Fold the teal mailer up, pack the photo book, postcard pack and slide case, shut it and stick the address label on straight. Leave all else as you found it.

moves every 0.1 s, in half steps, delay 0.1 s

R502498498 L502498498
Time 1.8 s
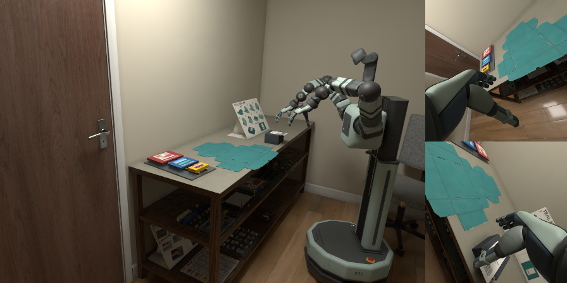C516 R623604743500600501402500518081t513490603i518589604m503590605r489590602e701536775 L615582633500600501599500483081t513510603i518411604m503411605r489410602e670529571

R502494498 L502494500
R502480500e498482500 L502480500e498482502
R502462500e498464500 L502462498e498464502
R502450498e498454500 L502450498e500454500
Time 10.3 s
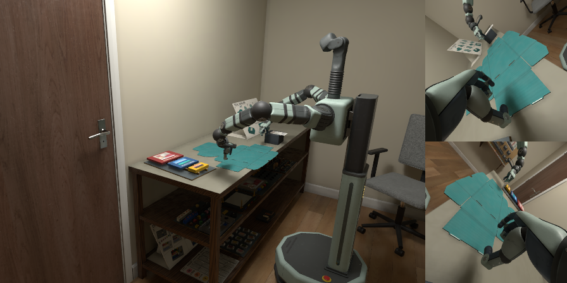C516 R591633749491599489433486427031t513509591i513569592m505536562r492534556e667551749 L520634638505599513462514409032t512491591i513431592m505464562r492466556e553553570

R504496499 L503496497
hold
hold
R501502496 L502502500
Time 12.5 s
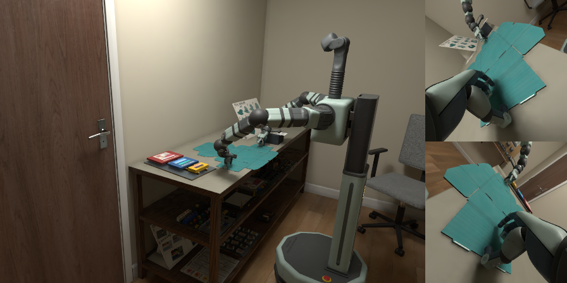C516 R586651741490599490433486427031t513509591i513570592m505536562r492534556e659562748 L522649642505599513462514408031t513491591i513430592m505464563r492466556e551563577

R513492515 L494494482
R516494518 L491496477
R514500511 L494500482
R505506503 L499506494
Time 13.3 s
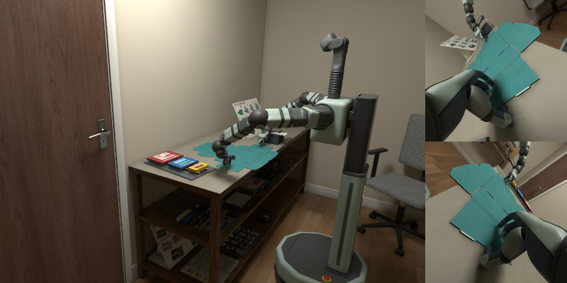C516 R588651743490599489433486427032t513509591i513570592m505536562r492534556e660563748 L520649639505599513462514409032t513492592i513430592m505464563r492466556e551564576

R493498486 L510500510t500499499
R493498486 L509498512
R495500487500500500500t500502500 L509500512
hold
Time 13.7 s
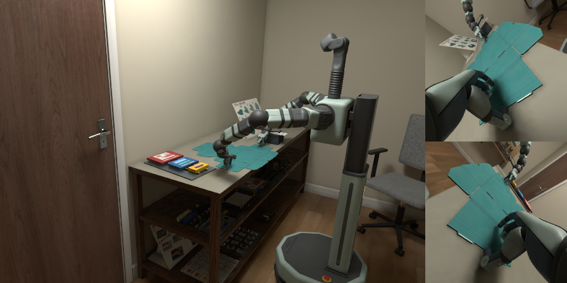C516 R587651742491599490433486427035t512506592i513570592m505536562r492534556e660562748 L521649640505599512463513408034t512493591i513430592m505464563r492466556e551564575

Rt501505499 Lt501496499
Rt501506499
R494502488 L506500508t502495499
R490498479500500500500t501507498 L497498495500502500500
R484496470500500498500 L489494485498502502500t502494499
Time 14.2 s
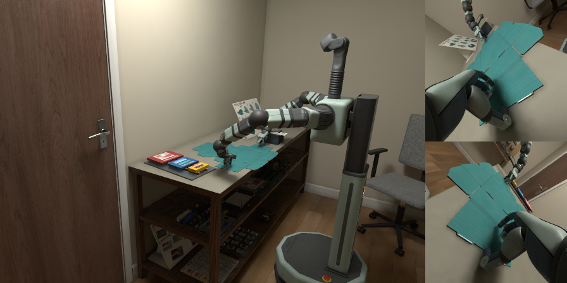C516 R587651742491599491432487428035t512506592i513570592m505536562r492534556e660562748 L521649640505599512462513408034t512494592i513430592m505464563r492466556e551564576

R484490470503498497500t502507498 L492490490495502503500t501494498
R490484479508498494500t502507498 L502484502491502502500
R493480484508500492500t502507497 L510480510489502504500t501494497
R493480484510500492500 L513478513488502506500t501494497
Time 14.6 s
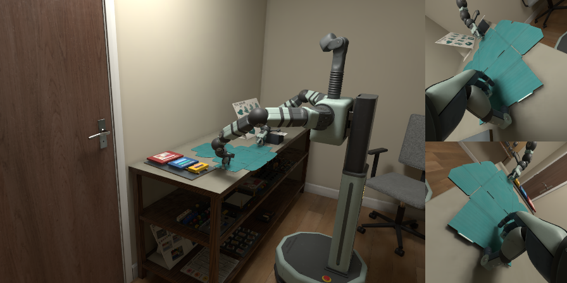C516 R585649739496600495432493427033t513508592i513570592m505536562r492534556e658559747 L518648637503600507462507408033t513493592i513430592m505464563r492466556e551562576

R492480482510500490500 L513478515486502507500
R490478479513498489500 L513478517484500507500t502494497
R489476475513498487500t501506496 L516478522482500508500
R486478472516500485500 L517478524480502508500t502493497
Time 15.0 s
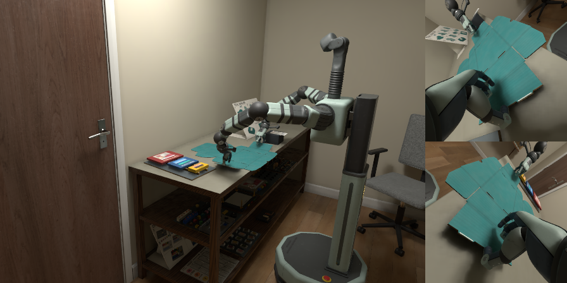C516 R585645738503600505432506427032t513508592i513570592m505536562r492534556e654552745 L519644638498600495462495408033t513492592i513430592m505464563r492466556e551555579

R484480470516500483500 L521478527477502509500t501493496
R483482467516500483500 L522482530477500509500
R481486465517500481500 L524486530477500509500
R481492465516500483500 L524492530477502509500
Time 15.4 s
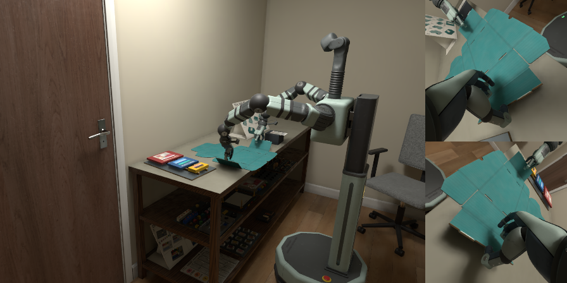C516 R583640735515597517433523429030t512510590i513570592m505536562r492534556e647544740 L521638642491597479463477410031t513491591i513430592m505464563r492466556e552547587

L516500520
R499508494500498498500t501503498 L506506508498500498500
R509506506493498503500t501501498 L499504494505500495500t501498498
R513496513493500505500t501500499 L495494487507500495500t500499499
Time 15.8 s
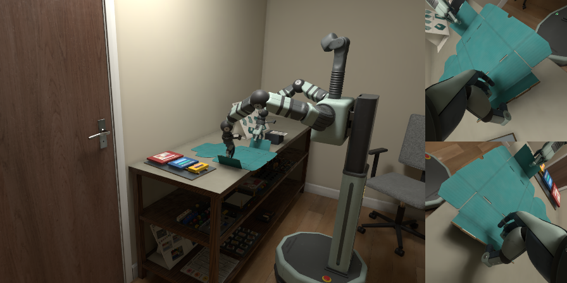C516 R581638732521595523435531430028t513513590i513570592m505536562r492534556e641541735 L523636644488595472464469412028t513488590i513430592m505464563r492466556e553544593

R513474513498500500500t501499499 L493472484502500498500t500500499
R512452511505500497500t500497500 L495452487495500503500t499503500
R509460504505500497500t499496501 L498460489t499505501
Rt499496501 L501484494498500502500
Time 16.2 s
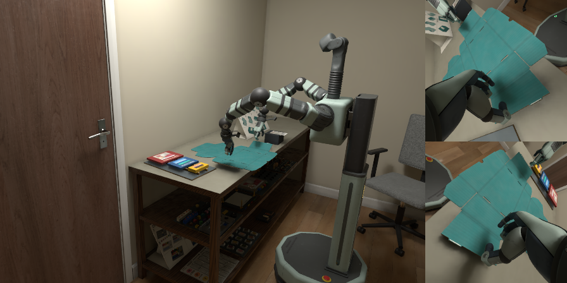C516 R583632735521595523435531430028t514513590i513570592m505536562r492534556e645538736 L521631641488595472463469412028t513487590i513430592m505464563r492466556e554540590

hold
L500500502
hold
hold
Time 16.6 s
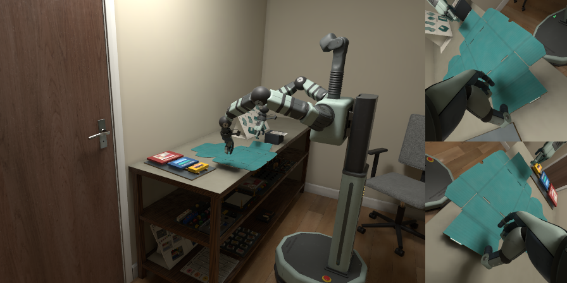C516 R583632736522595523435531430031t513509591i513570592m505536562r492534556e645536735 L521630641488595471463469413031t513491591i513430592m505464563r492466556e554539590

R505498497
L504498499
hold
hold
hold
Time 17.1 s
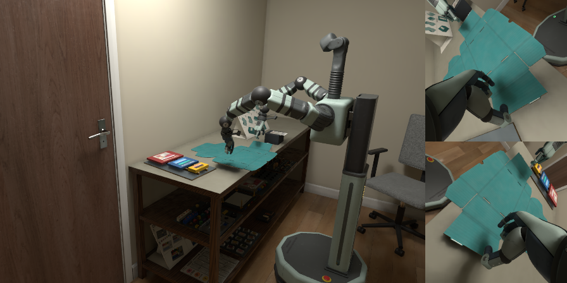C516 R583632735521595523435531430031t513509591i513570592m505536562r492534556e645536736 L521630641488595471463469412031t513491591i513430592m505464563r492466556e554539590

hold
Rt500496504i500505502m499501504
Rt501486509i500518504m498510520r500499511
Rt501475508i503532501m498539534r498520535
Rt500468498i505531497m498566525r496553540
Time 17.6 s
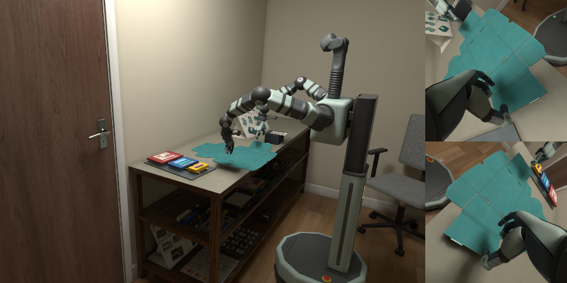C516 R583632735521595523435531430047t514501597i513581595m505540575r492533562e645536736 L521630641488595471463469412031t513491591i513430592m505464563r492466556e554539590

Rt499473490i505520495m500565508r496576519
Ri503511495r500561499
hold
Rt500497497r502510494
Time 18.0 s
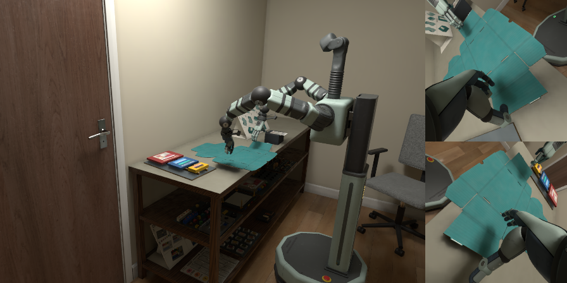C516 R583632735521595523435531430081t513471592i518607591m503606593r488601594e645536736 L521630641488595471463469412031t513491591i513430592m505464563r492466556e554539590

R499498496t500501502i500499501m500498502r500498502 L507500497502498500500
R484496478492500506500t500504504i500495504m500495504r500495504e500516508 L534500493515484497500e497514442
R471494456484500515500t500506505i500493505m500493505r500493505 L566498490530468494500
R463492446481500518500t500508506i500491507m500492506r500495504 L581496486538460494500
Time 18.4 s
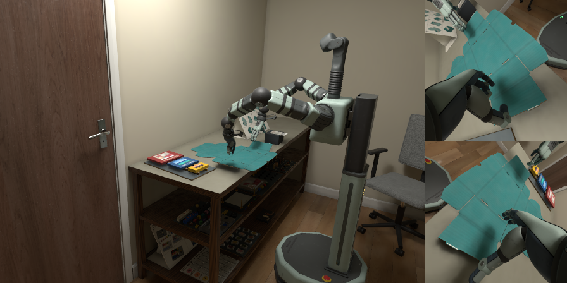C516 R581632732519596519435527429081t513472592i518607592m504607594r489606592e645537736 L526630641491597477470475408031t513491591i513430592m505464563r492466556e554540585

R459492444481500520500t500509506i500490507r500494504 L583496486540460495500
R461498448479500520500t500507505i500490507m500493505r500492505 L582500492540460495500
R462504450481500518500t500506503i500489507m500492505r500490506 L580506500538462494500
R462510452487502513500t500505503i500496503m500490506r500490506 L576512509532466495500
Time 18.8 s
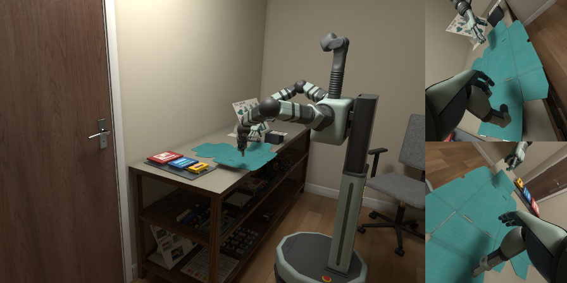C516 R572631720505600505432507427081t513481599i518596600m504599600r490598597e645542738 L543630640497600504498504400031t513491591i513430592m505464563r492466556e558547557

R460516450492500508500t500506503i500495503m500495503r500496503 L574518517525470497500
R460522450t500506503m500495502r500497502 L570524526522472503500
R462528450t500505501i500492503 L566528533520474504500
R464532451t500499499i500499500 L567530540518476504500
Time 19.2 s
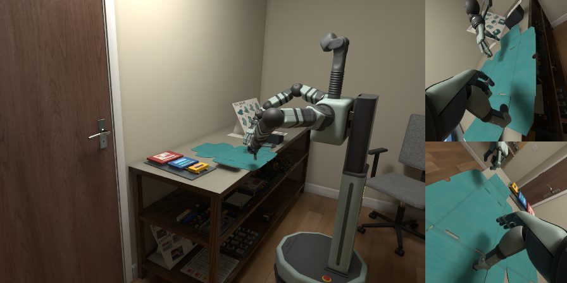C516 R563635709500600500432500427081t513488602i518590604m504591604r490591602e640548736 L558635645494597522520523405031t513491591i513430592m505464563r492466556e561557549

R464534453t500502501m499500500 L566532542518476504500
R463532455t500515503i500493502m500495501 L563532541518474504500
R467530458t501532503i500484503m500490501 L560530536518476504500
R480518471t500497499i500505498m500501500 L540520521512484503500
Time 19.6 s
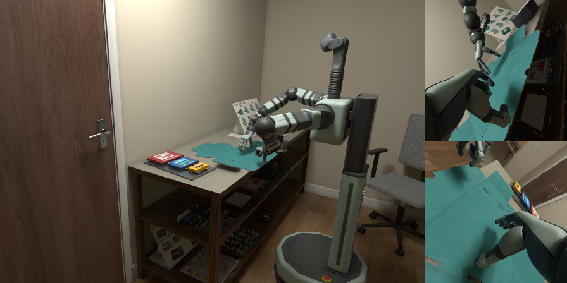C516 R556641700500600500432500427081t513491603i517584606m503589605r490591602e630554730 L569641653488594531533533412031t513491591i513430592m505464563r492466556e556570560

R495506487t500492499i500507498m500499500r500495500 L517508508
R500498498500502500500t499483498i500512497m500505499r500498500 L503498503502498502500
Rt500492499i500505499m500503500r500501500
Ri500503499r500503500
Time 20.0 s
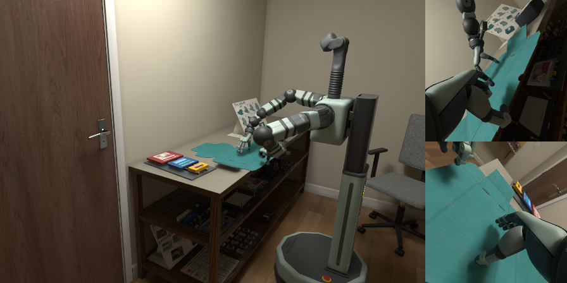C516 R553644696500600500432500427080t513494604i518587605m503586605r490587602e627556727 L574644656484593534539538416031t513491591i513430592m505464563r492466556e555581565

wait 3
R504498501 L504500501
R503498503
hold
L502500500
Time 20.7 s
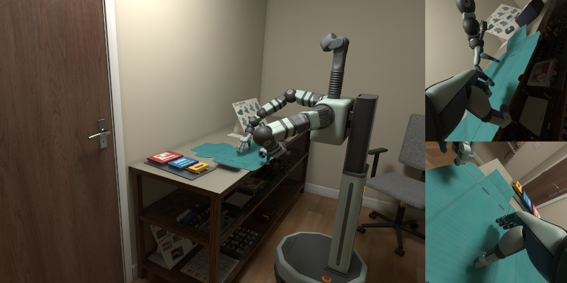C516 R553644696500600500432500427081t513490603i518588605m503590605r490590602e627556727 L574644656484593534539538416031t513491591i513430592m505464563r492466556e555581566

hold
hold
R502518498 L503522505506496501500
R504534499e496532499 L502540509509494504500
R504534499 L501536506507494504500
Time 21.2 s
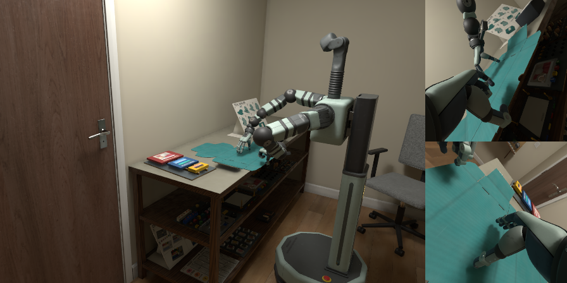C516 R553645697500600500432500427081t513490603i518588605m503590605r490590602e627557727 L574646656483592535540539417031t513491591i513430592m505464563r492466555e556584567

R502522500 L497518505
R506524499 L497510505
R508530500 L492508506
R509530498m499501501 L485504511
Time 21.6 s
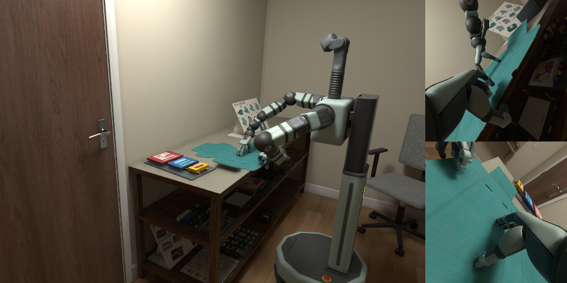C516 R552649696498600499432498427081t513489603i518588605m504589605r490590602e627561727 L573651657481591538541542419031t513491591i513430592m505464563r492466555e557590570

R511530496 L480500514
Rm499502501 L485494511496502499500
Rm499503502 L490486506493500496500
L493482503487496493500e490464498
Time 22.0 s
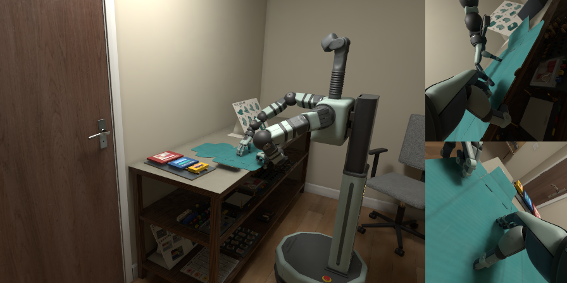C516 R552649696497600499431497427081t512488603i518588605m503588604r490590602e627562727 L570651660481591537541542419031t513491591i513430592m505464563r492466555e555587571

Rt501503501m500504502 L495478505484494490500
Rt502503501 L492478506482492490500e480432524
Rm500505501 L492478506480490489500e478416542
R511530498t502503501 L488478508478488487500e479406559
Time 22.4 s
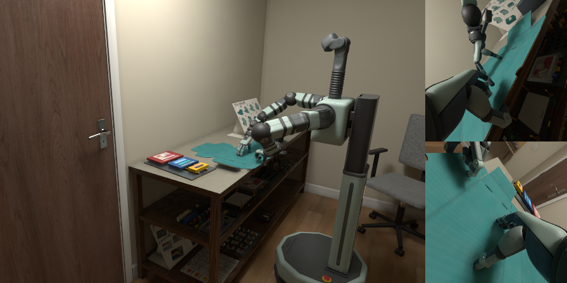C516 R553649696497600499431497427081t512488603i518588605m503588605r490590602e627562727 L569648660486595527546531417032t513492591i513430592m505464563r492466556e553577573

Rt502504501 L482476508480488487500e488404571
Rm500506501 L478480505481488492500t500499500e496420571
R511530498 L483488502
Rt503504502 Lt499498500
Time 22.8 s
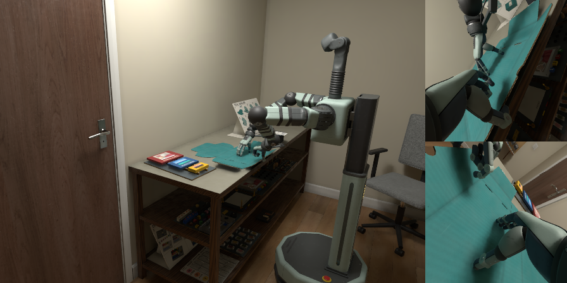C516 R553649696497600499431497427081t512489603i518588605m503589605r490590602e627561727 L567643661492599513555516418033t514493591i513430592m505464563r492466555e550560585

Lt498497499
Rt503504501 L496498501498500498500
Rm499506501 Lt497497499
Lt497497499
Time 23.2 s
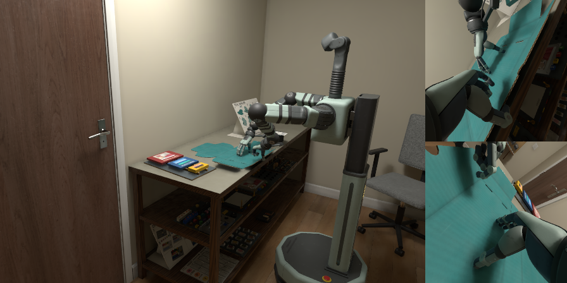C516 R553649696497600499431497427081t512490603i518588605m503589605r490590602e627561727 L566643661492599511556514419033t514492592i513430592m505464563r492466555e550558587

Rm499506500 L498500502500500500500
Rt503504501
Lt498497498
hold
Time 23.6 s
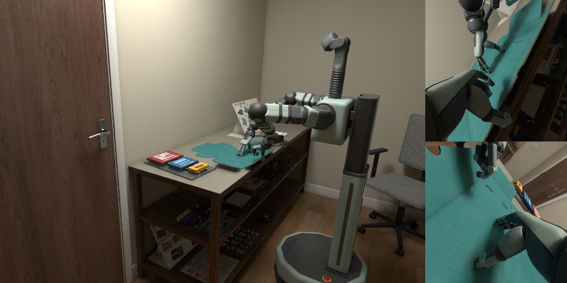C516 R553649696497600499431497427081t512490603i518588605m503590606r490590602e627561727 L566643661492599511557514419032t513491592i513430592m505464563r492466555e550558587

Rt504503500 Lt498498498
hold
Rm500504499 Lt498499499
hold
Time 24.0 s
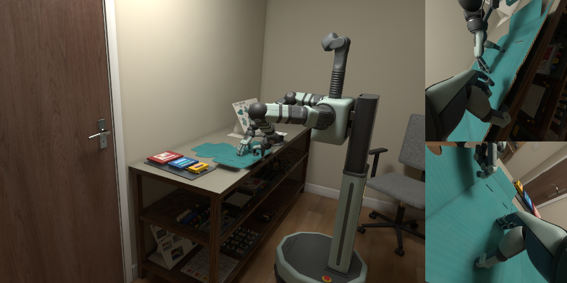C516 R553649696497600499431497427081t512491603i518588605m503591606r490590602e627561727 L566643661492599511557514419031t512490591i513430592m505464563r492466555e550558587

Rt501503502i500498501m500498500 L495498503
R508530494t501511503i500493502m500495501 L484490509495494495500t499500499
R507528495t501521503i500488503m500492502 L470480516490488491500
Rt501525504i500489503 L455474525486482491500
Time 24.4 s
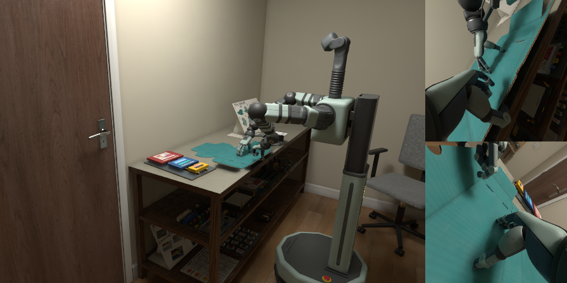C516 R552649696498600500431498427081t512489603i517586605m503589604r490590602e626561727 L565642661493599510558512419031t512491591i513430592m505464563r492466555e550557589

Rt501518504i500495501m501495502 L446476529484478488500
Rt501512503i500499500m501496501 L441488534486478489500
Rt501507502i500503499m501497501 L439500535488482489500
Rt501504501i500504499m501498501 L441514536497490497500
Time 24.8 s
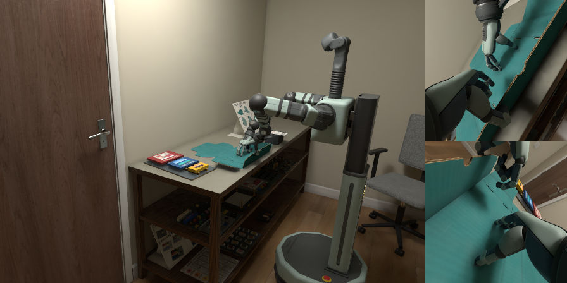C516 R552649696498600500431498427080t512492604i517581607m502589605r490590602e626561726 L556638666500600500570500428032t512491591i513430592m505464563r492466555e552549598

Rt501503501i500505499m501499501 L447526535505496505500e497530512
Rt501502501i500505499 L456536529511500513500
Rt501501500m501500501 L466538523517502516500t500499500
Rt501501500i500504499 L478530514513500513500
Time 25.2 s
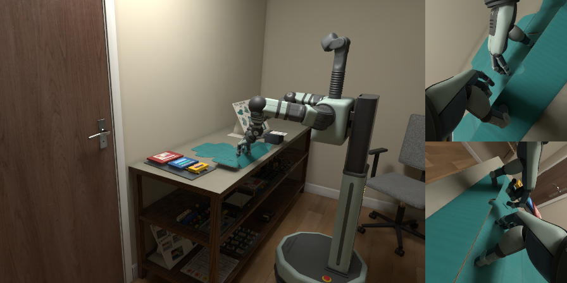C516 R552649696498600500431498427081t512491604i517584606m502589604r490590602e626561727 L545641673498600502573503432032t512492591i513430592m505464563r492466555e552553601

Rt501500500 L484524507505498505500
L497494495495500495500t500495499
Rt503500500 L509462488489502487500
L508442483487508487500t499495499
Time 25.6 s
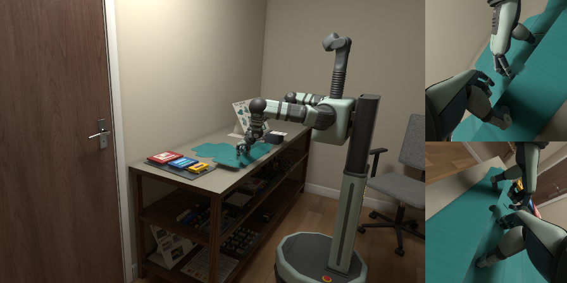C516 R553649696497600500431498428081t510491603i517587605m501589604r490590602e626561726 L543641674494600506573508432035t513494591i513430592m505464563r492466555e551554600

R512528501 L504442480488514489500
Rt500501501i500501500 L485456484495526495500t500499500e500480455
L468472495500534500500t500502501e495500448
L457480499504538501500
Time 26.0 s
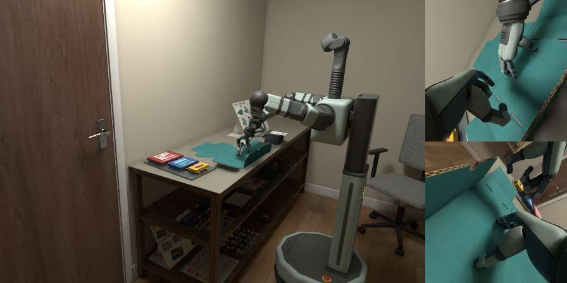C516 R552649696498600500431498427081t512490603i517588605m503589604r490590602e626561727 L544630670503600498566496425029t512488590i513430592m505464563r492466555e552545594

L457484499504538501500
L457488499503538503500t500501500
L457494499503540503500
L457502499505538505500
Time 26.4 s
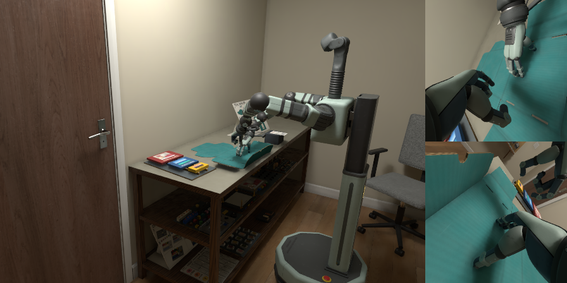C516 R552649696498600499431498427081t512490603i517588605m503588604r490590602e626561727 L535626670501600499542499409031t512490591i513430592m505464563r492466555e552546586

L458506497506536508500
L458512497508536510500
L458518497508536512500
L458524497509536512500
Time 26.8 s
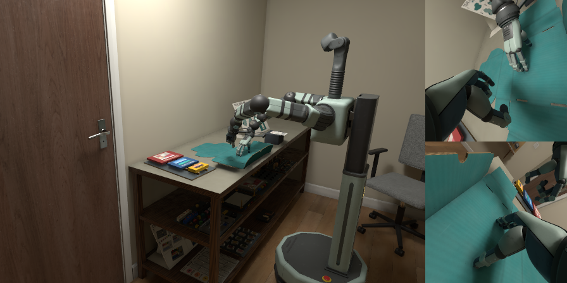C516 R552649696498600499431498427081t512490603i517588605m503588604r490590602e626561727 L525627669496600504516504401031t512491591i513430592m505464563r492466555e551549584

L458526497509536512500
L458528495508534512500
L456530494508534512500
L456530494509536512500
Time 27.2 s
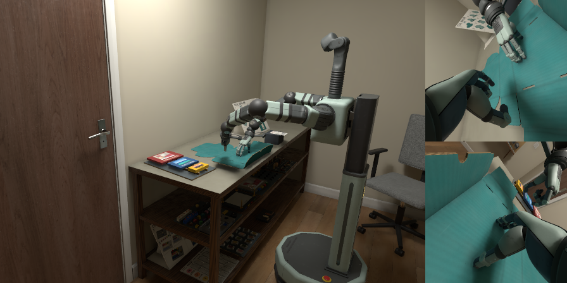C516 R552649696498600499431498427081t512490603i517588605m503588604r490590602e626561727 L516632668488599512489510401031t512491591i513430592m505464563r492466555e550554586

L456534494509534512500
L466546494508526510500
L478560497505518507500
L490544498
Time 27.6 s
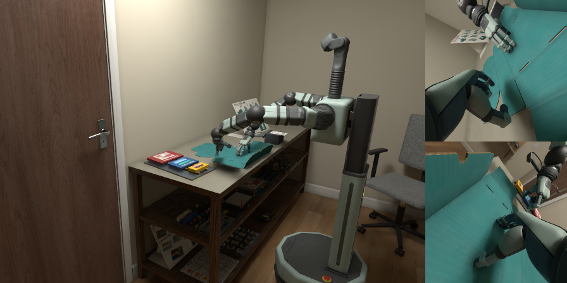C516 R552649696498600499431498427081t512490603i517588605m503588604r490590602e626561727 L508638667484597520467514407031t512491591i513430592m505464563r492466555e550564593

L498518500
L500502500
L502500500500500500500
hold
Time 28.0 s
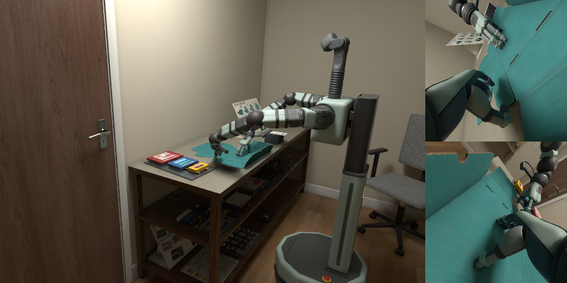C516 R552649696498600499431498427081t512490603i517588605m503588604r490590602e626561727 L506645666483596522461514409031t512491591i513430592m505464563r492466555e550569595

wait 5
L500500502
L498500502
L498502502
hold
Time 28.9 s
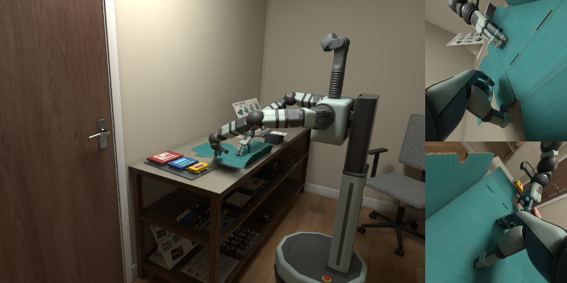C516 R552649696498600499431498427081t512490603i517588605m503588604r490590602e626561727 L505645666483596522461514409031t512491591i513430592m505464563r492466555e550569595

hold
hold
L497510503500502500500
L492518506
L495520505
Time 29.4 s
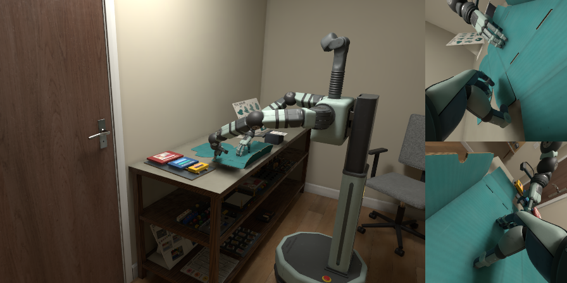C516 R552649696498600499431498427081t512490603i517588605m503588604r490590602e626561727 L505646667483596522460514409031t512491591i513430592m505464563r492466555e550570596

L500514502
L502510502
L502508502
L506506508
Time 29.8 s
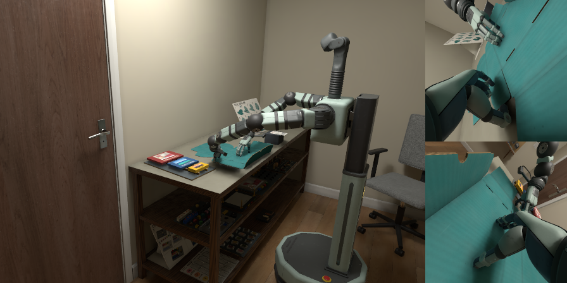C516 R552649696498600499431498427081t512490603i517588605m503588604r490590602e626561727 L504649667484596523460514409031t512491591i513430592m505464563r492466555e551574599

L510504510
L511504515
L511502515t501500500
L511498513498502502500
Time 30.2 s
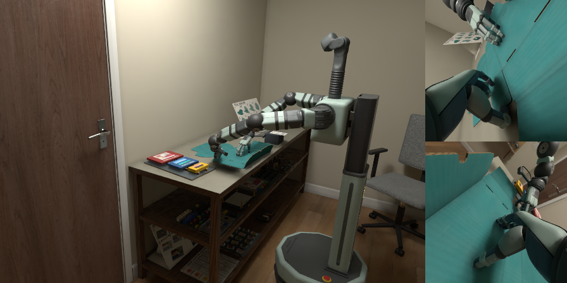C516 R552649696497600499431498427081t512490603i517588605m503588604r490590602e626561727 L505649669483596522460514409032t512492591i513430592m505464563r492466555e551573599

L510494510496502501500
L509488512493502503500t502497500
L509484512491502504500t503497499
L511478515487502505500t503496499
